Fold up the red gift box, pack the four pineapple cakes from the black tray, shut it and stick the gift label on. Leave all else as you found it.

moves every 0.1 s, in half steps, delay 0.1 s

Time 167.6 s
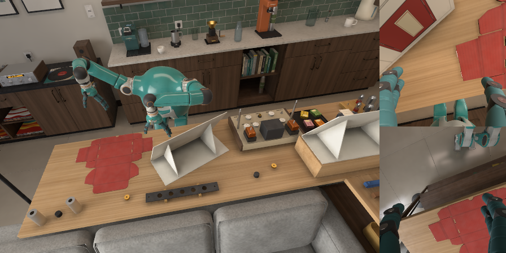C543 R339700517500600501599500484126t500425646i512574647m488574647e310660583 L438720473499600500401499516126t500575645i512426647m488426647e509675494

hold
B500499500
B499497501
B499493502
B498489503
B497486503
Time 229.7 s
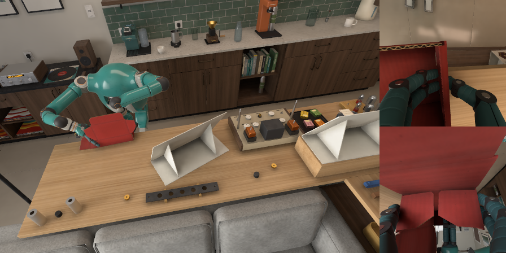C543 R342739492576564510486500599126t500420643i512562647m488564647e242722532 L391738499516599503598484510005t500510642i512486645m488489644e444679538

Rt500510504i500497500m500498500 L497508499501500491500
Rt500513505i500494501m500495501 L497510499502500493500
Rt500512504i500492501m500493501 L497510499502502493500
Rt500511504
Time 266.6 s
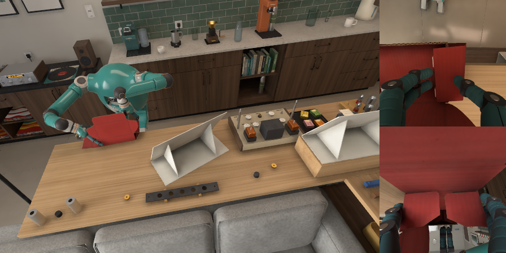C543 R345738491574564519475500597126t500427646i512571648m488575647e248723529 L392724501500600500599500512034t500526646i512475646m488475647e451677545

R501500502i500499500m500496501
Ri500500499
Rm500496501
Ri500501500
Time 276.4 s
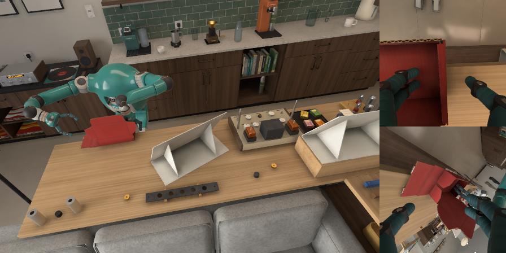C543 R304716494585553502542430558079t500446646i512543647m488542647e217707554 L391736497504600501600496508076t500547645i512454647m488454646e449682541

R457508511544540497500t500509500i500488500m500488500 L472512482500500494500
R465534510539534497500t500510500i500488500m500488500 L485516488
R474562509531528498500t500510500i500489500m500494500 L496518495
R485586505516516498500t500509500i500494500m500495500e485508529 L500522500e499502498
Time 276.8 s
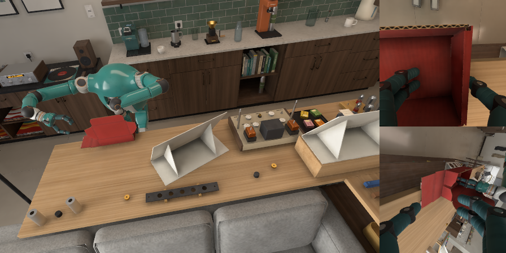C543 R297723496585552495552417523055t500458646i512530647m488529647e211705564 L387739495507600501599493508076t500547645i512454647m488454646e444683537

R494600500t500511500i500495500m500496500e492522513 L501520502
R499606498t500512500e497536503 L501518502
R499608498t500502499i500497499e501542497 L503518501503502497500
R499606498501500502500t500509497i500492498m500492498e503542497
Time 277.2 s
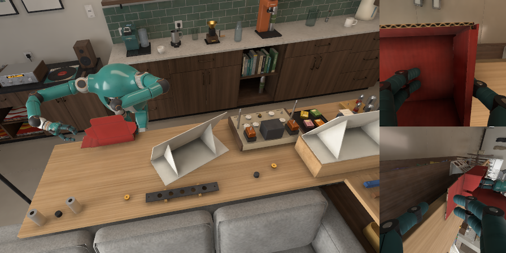C543 R296742496586551494551417520039t500469646i512525647m488526647e210709565 L387740495505600500600495508075t500547645i512455646m488455646e445683537

R499600498t500503499i500499499m500499499e505544496 L503516501502500495500m500498501
R500562500t500510498i500495499m500494499e503526497 Li500498501
R499520498t500501501i500504501m500503501e500506500
Rt500502500i500499500m500499500
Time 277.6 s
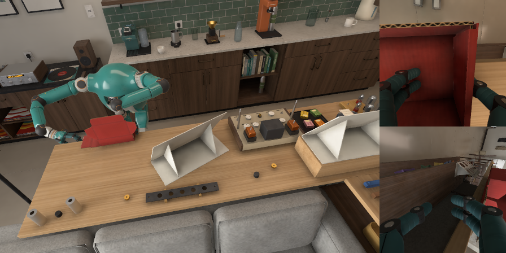C543 R296759496585552494552417520028t500476644i512521646m488521646e211717565 L387740495505600500600495507075t500547645i512455646m488455646e445682538

Rt500498501i500504501m500504501 Li500498502m500497502
Rt500499501
hold
Li500497501m500496501
R501500496
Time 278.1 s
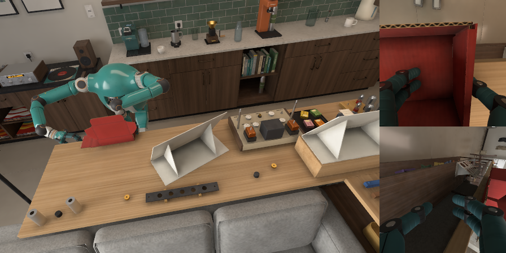C543 R296759496585552494552417520033t500474645i512524647m488525647e211717565 L387739495504600500600496507075t500547645i512455647m488455647e445682538

hold
hold
hold
R536502511 Lm500495500
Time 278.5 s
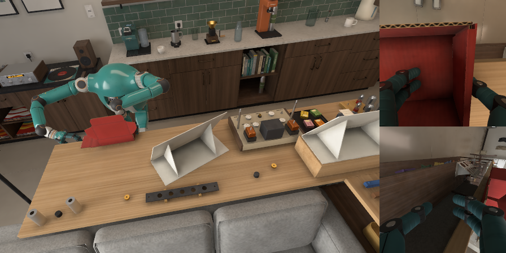C543 R296759496585552494552417520034t500474646i512525647m488525647e211717565 L387739495504600500600496507075t500547645i512455647m488455647e445682538

R567500521 Li500496500
R559480517
R530456506
R513440502500502500500
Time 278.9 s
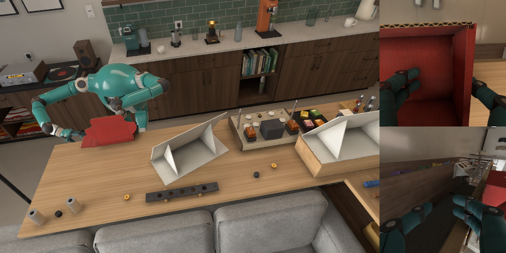C543 R306756499585552494552417519034t500474646i512525647m488525647e212718563 L387739495504600500600495507076t500547645i512454647m488454646e445682538

R510436503e498466501 Lm500495501
R513434502501498502500e501466496
R520436502501496504500e507472485
R528440501502496506500e513480476
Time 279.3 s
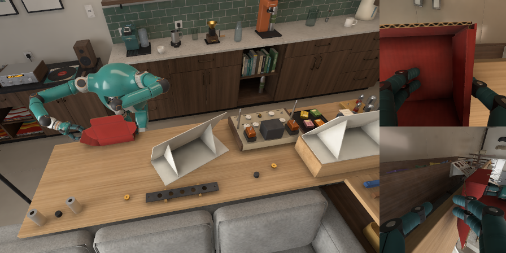C543 R309741500584554495554418520033t500474646i512525647m488524647e212710561 L387739495505600500600495507076t500547645i512454646m488454646e445682538

R536440500501496508500e520480467
R546448498502494512500m500502500e529480456
R554458498505494513500
R560468496505492515500
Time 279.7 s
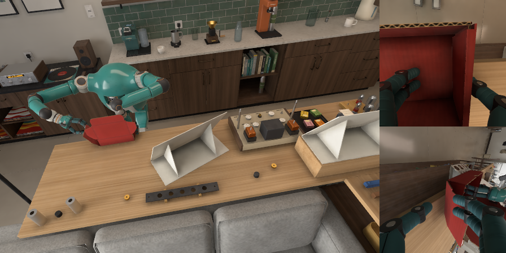C543 R319729501580561499559422521034t500474646i512525647m488525647e218706552 L387739495505600500600495508076t500547645i512454647m488454647e445682538

R561476493504492518500
R564482490504492522500
R564492488504494524500
R560504485503494527500e576474439 Lm500494500
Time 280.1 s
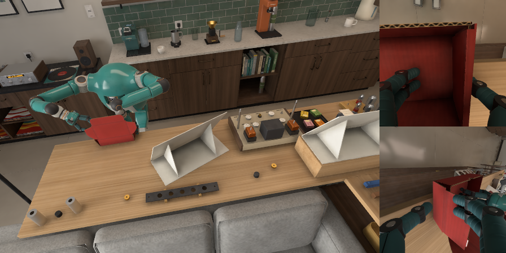C543 R332726499569572505570432523034t500474646i512525647m488525646e232703538 L387739495505600500600495507076t500547645i512454647m488454647e445682538

R555512482504494528500e577468447
R548518481503496533500 Lm500494501
R544526480501496538500
R533536484495498546500i500503501
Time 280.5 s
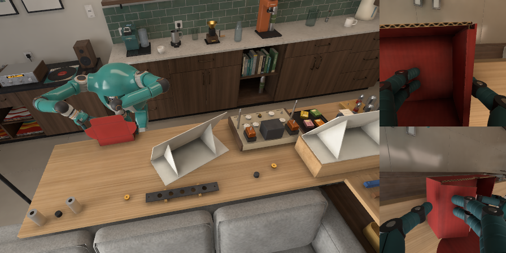C543 R340728497553585508581447524033t500474646i512523646m488525646e244698530 L387739495505600500600495508076t500547645i512454646m488454646e445682538

R521538488492500554500i500504501
R515538495490500561500m500499500
R512536498492500560500i500501501
R506524498494502538500i500499501
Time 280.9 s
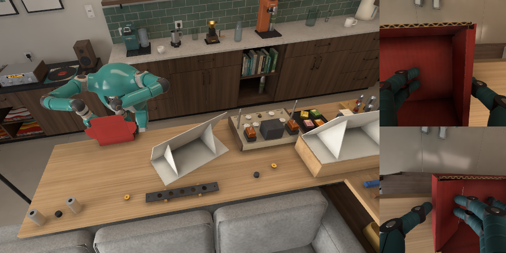C543 R344736495515599503595485528035t500474646i512527647m488526647e264690523 L387739495505600500600495508076t500547645i512454647m488454647e445682538

R499512498496502514500i500498501
R497504499499500503500i500498500
R499504498i500498500
Ri500497500
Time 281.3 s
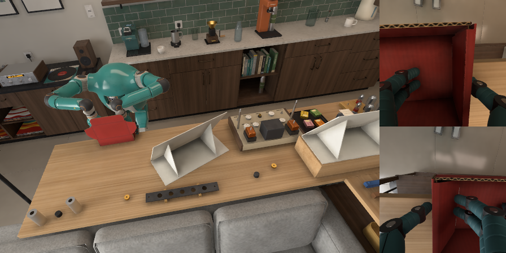C543 R344737495503600500596497527035t500474646i512527647m488525646e273688522 L387739495505600500600495508076t500547645i512454647m488454647e445682538

Rt500501500
R499504496501500502500t500505500i500498499
R497506492500500506500i500499499m500501500
R497508491499500509500t500505500
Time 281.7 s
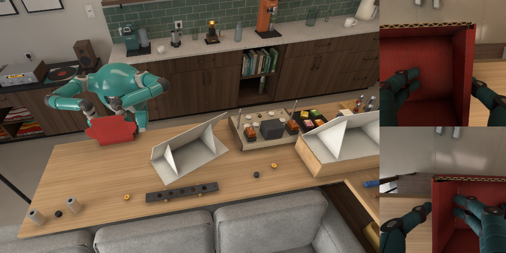C543 R344738494502600501596498527031t500477646i512526647m488525646e274688522 L387739495505600500600495508076t500547645i512454647m488454647e445682538

R496508489497500510500t500504499i500495499m500496499e517488500
R495508487497500510500t500504498i500493499m500494499e515490501
R496506489499500509500t500504498
R495504491500500506500
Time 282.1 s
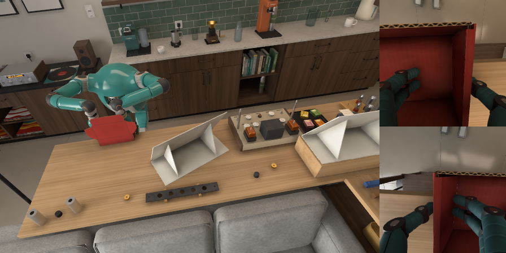C543 R343739493495600499596505527025t500481644i512525646m488523646e276687522 L387739495504600500600496508076t500547645i512454647m488454647e445682538

R494504494t500502500i500495499
R494502494t500503500i500495499m500496500
R494502496499500498500t500504499i500494499m500496499 Li500499500m500495500
R494502496500500494500i500493499m500495499
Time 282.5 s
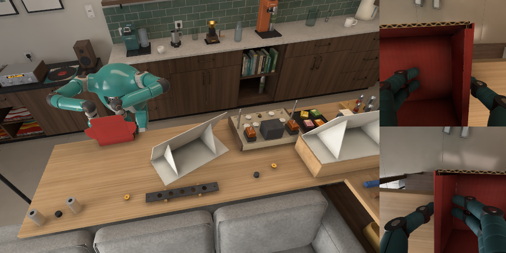C543 R343739492494600499596506528022t500483644i512524646m488522646e277686522 L387739495504600500600496508078t500547645i512452647m488453647e445682538

R494502496502500489500t500505498i500491498m500493498
R494502496504500486500 Li500500501m500496501
R494502496503500484500t500506498i500490497m500492498 Li500501501m500497501
R497500497502500487500t500506498i500490497m500492498
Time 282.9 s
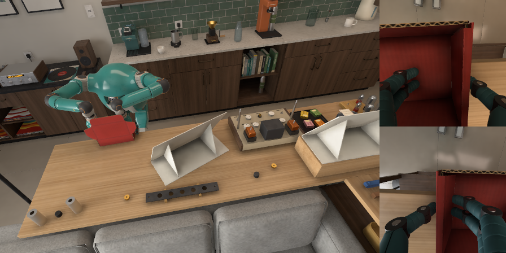C543 R342739492502600501596498528020t500484644i512523647m488521646e273688522 L387739494504600500600496508078t500547645i512452646m488453646e445682538

R497500497t500507498i500489497m500491498
Rt500507498i500488497m500490497 Li500501501
Rt500508497i500487496 Li500502501m500497501
Rt500510497i500487496m500489496
